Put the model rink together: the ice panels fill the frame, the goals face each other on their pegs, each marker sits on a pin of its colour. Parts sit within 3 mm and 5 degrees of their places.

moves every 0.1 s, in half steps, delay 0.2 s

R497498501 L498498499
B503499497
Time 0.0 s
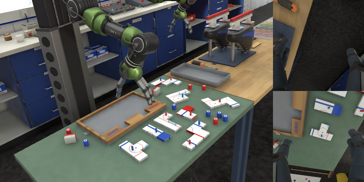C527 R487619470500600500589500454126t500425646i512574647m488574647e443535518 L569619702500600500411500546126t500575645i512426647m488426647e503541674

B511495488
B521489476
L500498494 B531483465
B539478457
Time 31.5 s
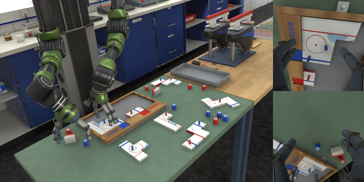C527 R425647449501600500400501509103t500439646i512559647m488560647e397580536 L449658497507599492431510571096t500558646i512444647m488444647e471574570

hold
R508498507500498500500 L515490506500492500500t500497500i500504500m500504500
R520496516500494500500 L533484508500482500500t500489500i500512500m500512500
R539496527500488500500 L565480516501464503500i500512500m500512500
R556498538500480500500 L596484523501448503500t500489500i500512500m500512500
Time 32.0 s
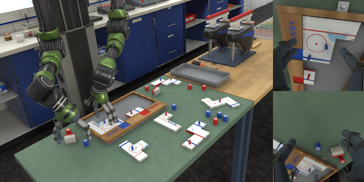C527 R426647449501600500400501508103t500439646i512559647m488560647e397580536 L450657497507599492429510570093t500556646i512446647m488445647e471574571

R576500548500474500500 L627488531501428503500t500489500i500510500m500510500
R589504557500468500500 L647492536501416503500t500496500i500505500m500505500
R601506566498466499500 L657494538499406502500t500496500i500504500m500505500
R606508570498464499500 L660494539499404502500t500498500m500502500
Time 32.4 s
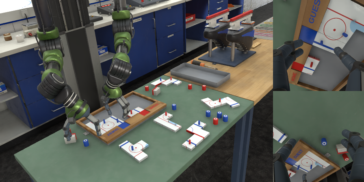C527 R436647456500600500400500496103t500439646i512559647m488560647e395580537 L467654501507600495410508543066t500543646i512459647m488459647e477577579

R609508573501464498500 L662496540499402502500t500490498i500507499m500507499
R610510571501464498500 L663498538499402502500t500497500i500503500m500503500
R610512571501464498500 L663500538499402502500t500490498i500509499m500508499
R611514570501466498500 L664498536499404502500t500503500i500498500m500498500
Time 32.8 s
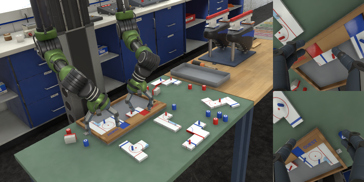C527 R455648467500600500403500475103t500439646i512559647m488560647e392580536 L495653508506600500401506486055t500537645i512464646m488464646e481579590

R611512570501468498500 L663500538499404502500t500503500
R611514570501470498500 L663500538498406499500
R610514571501472498500 L663502538498406499500
R609516569501474498500 L665500539498410499500
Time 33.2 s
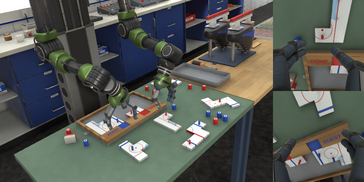C527 R474651480500600500410500456103t500439646i512559647m488560647e394580530 L524653514503600502425504434055t500537645i512464646m488464646e484579593

R609516569501478498500 L665502539498412499500
R609516569501480498500 L663504538496414499500
R607516568501480498500 L664506536496416499500
R602516564501482498500 L660508535496420499500
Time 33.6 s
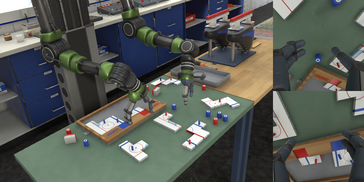C527 R493654492500600499418500443103t500439646i512559647m488560647e403580524 L552654521500600502470502405058t500538645i512463646m488463646e491578591

R588518557501486498500 L648512532499428497500
R572518547501490498500 L628516529499438497500
R551516534501494498500 L597516522499454497500
R534510524501496498500 L567512515499468497500
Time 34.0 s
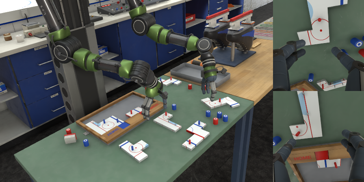C527 R511657502500600499424500435103t500439646i512559647m488560647e417578520 L579656527499600500517500401058t500538645i512463646m488463646e504575588

R517506513 L534506506
L514502503
L500500500501498498500
hold
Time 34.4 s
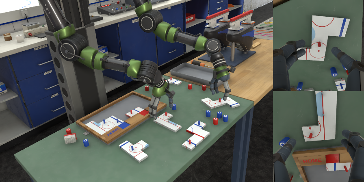C527 R517659506500600500426500433103t500439646i512559647m488560647e424576519 L591658530500600499535499406058t500538645i512463646m488463646e513571585

hold
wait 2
R496498499
R495498496 L496496499
hold
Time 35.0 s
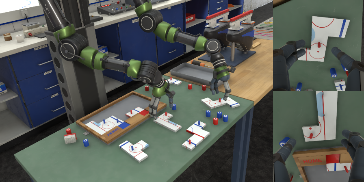C527 R517659506501600500426500433103t500439646i512559647m488560647e425576519 L591659530500600499536499407058t500538645i512463646m488463646e513571585

hold
hold
L497502501
L498508499
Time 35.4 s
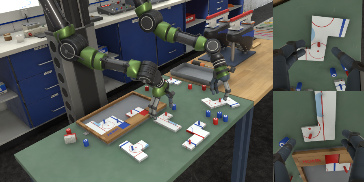C527 R517659506501600500426501433103t500439646i512559647m488560647e424576519 L591658530500600499536499407058t500538645i512463646m488463646e513571585

L500516500
L500520500
L498524499
L498524499
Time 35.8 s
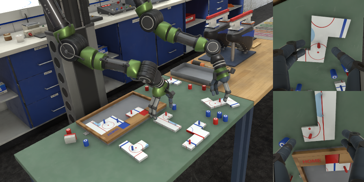C527 R517659506501600500426501433103t500439646i512559647m488560647e424576519 L591661530500600500535500406058t500538645i512463646m488463646e514570584

L498522499
L498518499
L498514499
L496510500
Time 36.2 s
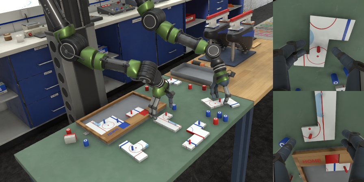C527 R517659506501600500426501433103t500439646i512559647m488560647e424576519 L591665529500600500536500407058t500538645i512463646m488463646e517569583

L497504501
L497500501
hold
hold
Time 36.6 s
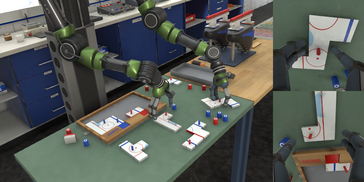C527 R517659506501600500426501433103t500439646i512559647m488560647e424576519 L591667529500600500535500407058t500538645i512463646m488463646e518568582

R493496497 L498498499t500496500i500504500m500504500
R488492491 L498500499t500495500i500505500m500505500
R479486483
R469482475500502500500 Lt500495500i500505500m500505500
R458480465500504500500 Lt500495500i500504500m500504500
R450476457500506500500 Li500504500m500504500
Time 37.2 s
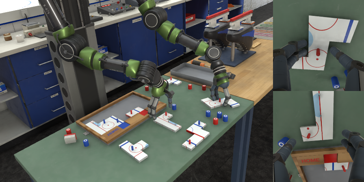C527 R515658505501600500426501433103t500439646i512559647m488560647e423577519 L591667529500600499535499407050t500534645i512467646m488467646e519567581

R438474449500508500500 Lt500495500i500504500m500504500
R432472442500508500500 Lt500495500i500504500m500504500
R427472438499510502500 Lt500499500i500500501m500500501
R426474436499510502500 L496496500t500492498i500506499m500506499
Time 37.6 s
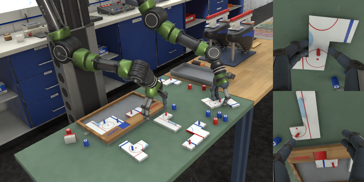C527 R509655499501600500424501435103t500439646i512559647m488560647e416578519 L591667529500600499535499407042t500530645i512470646m488470646e519567581

R424474435499512502500 L491486501t500484495i500512497m500512497
R426476436500512500500 L483472504500502500500t500479492i500517495m500517495
R430480442500512500500 L461454507501506498500t500480493
R437484446500510500500 L431446512501510498500t500480493i500518495m500518495
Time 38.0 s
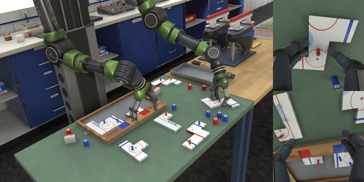C527 R495650486501600500420501440103t500439646i512559647m488560647e408580521 L591667529500600500536500407039t500528645i512471647m488471647e518568582

R446488456499510502500 L397442517500516500500
R456492464499508502500 L374446521500520500500
R467496475499506502500 L358462525500524500500
R477498481 L351478527500526500500
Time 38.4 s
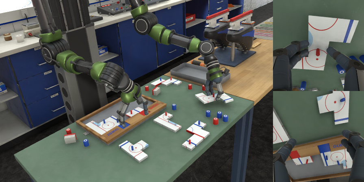C527 R484647477501600500416501445103t500439646i512559647m488560647e403580523 L581659531501600500531499405038t500527644i512472646m488472646e504575589

R489498489498502499500 L347492526500530500500
L347496526499532502500
L346498527501536503500
L346500527499538502500
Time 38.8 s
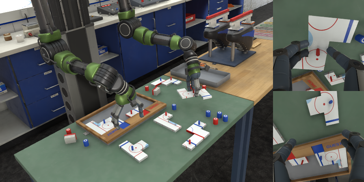C527 R479647473500600500415501448103t500439646i512559647m488560647e402580523 L560654535501600500518499402038t500527644i512472646m488472646e482580600

L346500527500542500500
L347502526500546500500
L347502526500550500500
L347504526499556502500
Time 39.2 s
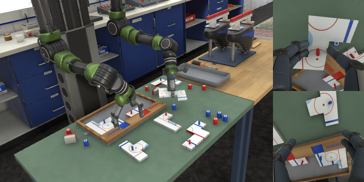C527 R479646473501600500415500448103t500439646i512559647m488560647e402580523 L533654539501600500496500400038t500527644i512472646m488472646e466579613

L349510526499562502500
L353514526501566503500
L367520524501562503500
L387524521499556502500
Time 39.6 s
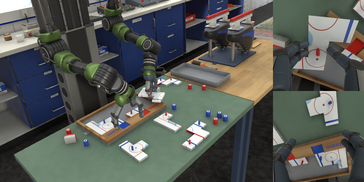C527 R479646473501600500415500448103t500439646i512559647m488560647e402580523 L506654543502600500466500406038t500527644i512472646m488472646e460576628

L420526515499542502500
L447526510499528502500
L473518503499514502500
hold
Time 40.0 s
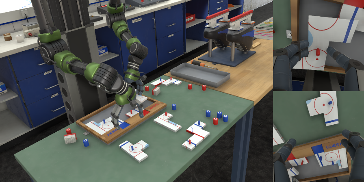C527 R479646473501600500415500448103t500439646i512559647m488560647e402580523 L483659548501600500432501426038t500527644i512472646m488472646e464574637

hold
hold
hold
hold
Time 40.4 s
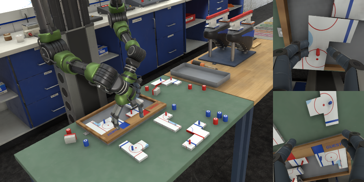C527 R479646473501600500415500448103t500439646i512559647m488560647e402580523 L479661548501600499428500431038t500527644i512472646m488472646e466574637

hold
L499500502
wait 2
L500500500502502501500t500481495m500519495
hold
L498504499
L498510499
L498514499
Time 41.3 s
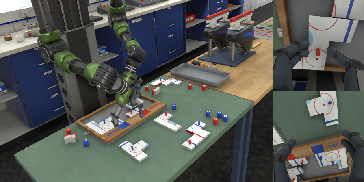C527 R479646473501600500415500448103t500439646i512559647m488560647e402580523 L479661548500600500428500431038t500528645i512472646m488472646e466574636

L500516500
L499514502
L499510502
L499504502
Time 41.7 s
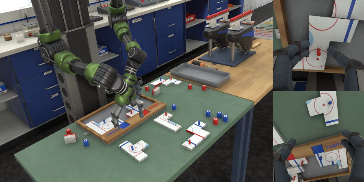C527 R479646473501600500415500448103t500439646i512559647m488560647e402580523 L479663548500600500427500431038t500528645i512473646m488473646e466574635

hold
L499500502
hold
hold
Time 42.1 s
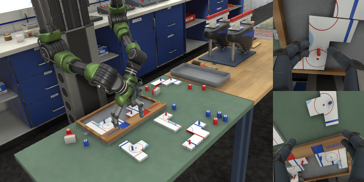C527 R479646473501600500415500448103t500439646i512559647m488560647e402580523 L480665548500600500427500431038t500528645i512473646m488473646e466575635

L501498503500498500500
hold
hold
L499498502
hold
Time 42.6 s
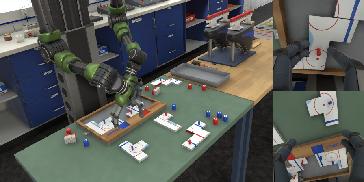C527 R479646473501600500415500448103t500439646i512559647m488560647e402580523 L480665548500600500428500431038t500528645i512473646m488473646e466575635

hold
L497500501t500489497i500509498m500509498
Lt500501500i500501500m500501500
Lt500502500i500498500m500499500
L499500502t500502500i500497500m500497500
Lt500503500i500496500m500496500
